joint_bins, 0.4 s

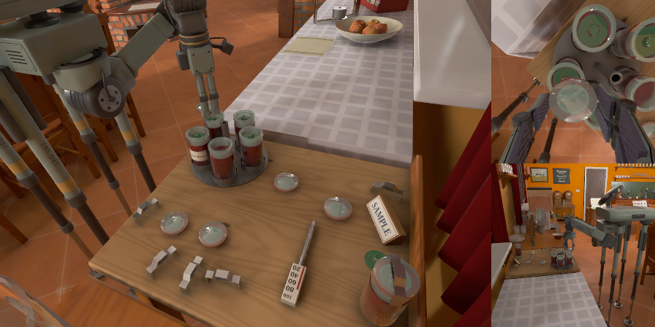R joints -86 106 57 129 -124 -103 83, 516 83 157, 0 -1 -100, 71 -71 1, 59. Torso joints 541. Base. Camera 888 -457 504, -34 67 -66, 91 40 -7

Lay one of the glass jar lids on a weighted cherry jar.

121 128 133 128 132 131 136 115 128 128 128 128
